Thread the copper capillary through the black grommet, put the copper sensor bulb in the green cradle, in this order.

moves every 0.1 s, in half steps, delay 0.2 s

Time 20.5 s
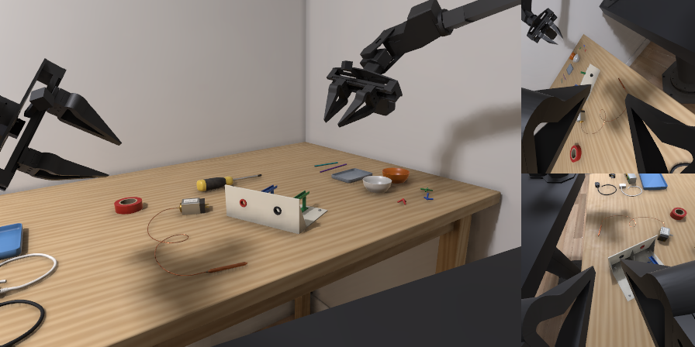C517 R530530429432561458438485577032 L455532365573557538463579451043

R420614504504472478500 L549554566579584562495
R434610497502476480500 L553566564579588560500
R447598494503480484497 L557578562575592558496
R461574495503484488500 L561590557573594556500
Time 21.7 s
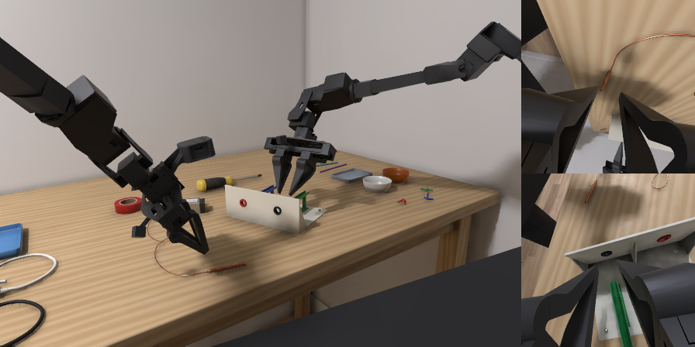C517 R512562429458573446420499561024 L478574383553583518464504593027

hold
L505488512506502500496
L509498509
L512508505506502500497
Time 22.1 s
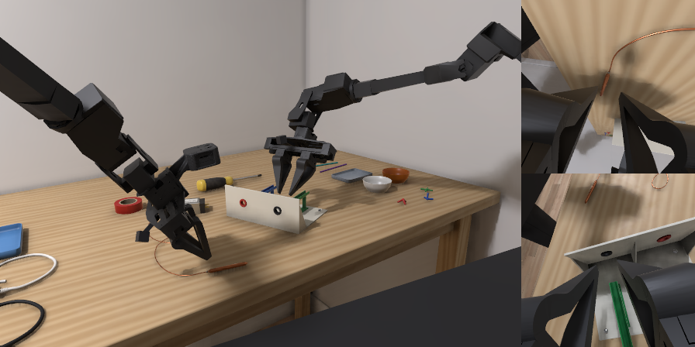C517 R512562429458573446420499561024 L478575384553583518465502594023

L516514505
L518518503504502500500
L516520499
L514520501504502502500
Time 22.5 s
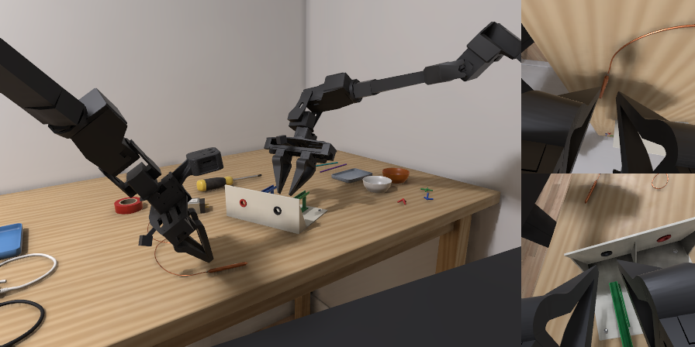C517 R512562429458573446420499561024 L480578384553583518467500594020

L510516501
L508510501502500500497
L506498504502500498497
L504484506504498498500
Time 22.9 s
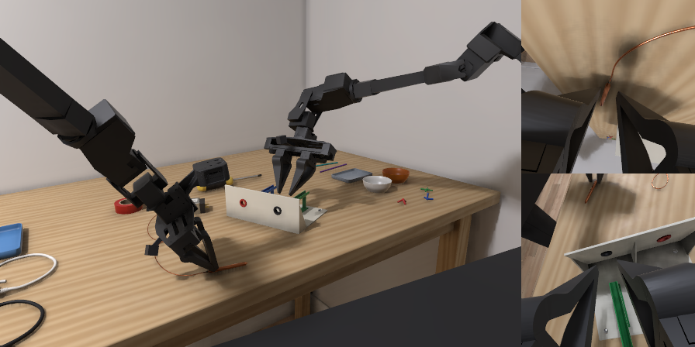C517 R512562429458573446420499561024 L481582384552583519467499595017

L504480506
hold
L504480506504500498483
hold
hold
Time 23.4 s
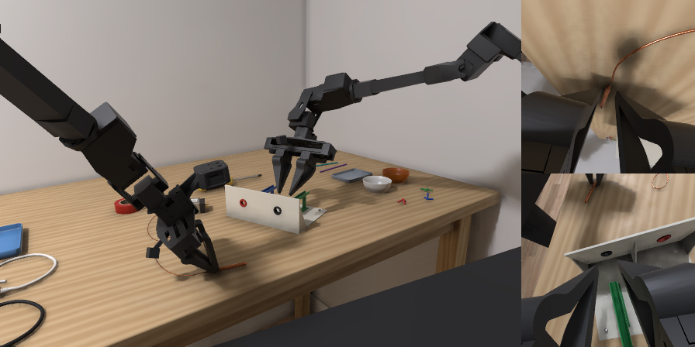C517 R512562429458573446420499561024 L481582384552583519467499594005

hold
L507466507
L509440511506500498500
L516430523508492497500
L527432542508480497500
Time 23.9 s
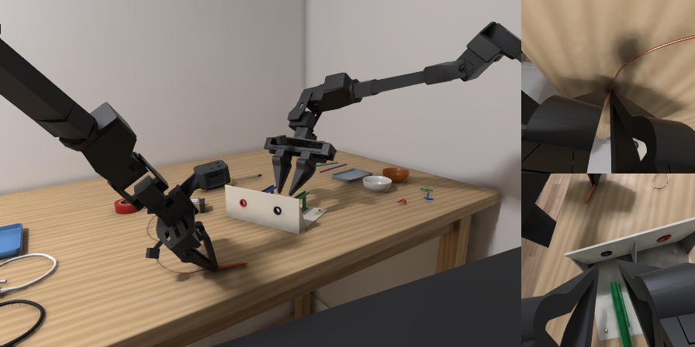C517 R512562429458573446420499561024 L481581383552584518466501594005

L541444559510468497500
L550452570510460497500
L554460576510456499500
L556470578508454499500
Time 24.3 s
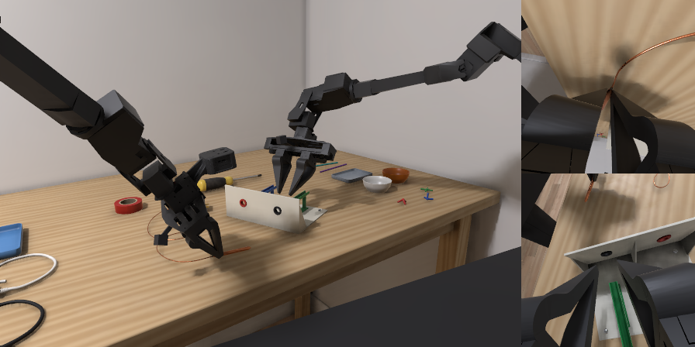C517 R512562429458573446420499561024 L486575390548583528449501586005

L556472576508454499500
L554472574508456501500
L550470568506460502500
L543472563508466501500
